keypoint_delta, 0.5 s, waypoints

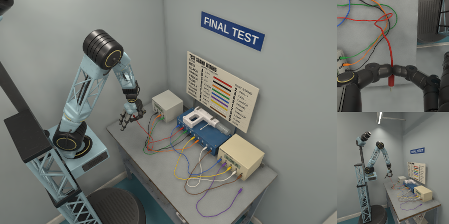R -258 1085 1063, -2 100 3, -86 -1 -51, 0, tips 0 -13 158, 30 108 170, 0 8 161, -30 96 176. Camera 1326, -3 69 72, 100 4 0

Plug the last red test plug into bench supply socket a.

R509583571508500493503500507t500507495i500501499m500488493r500500500
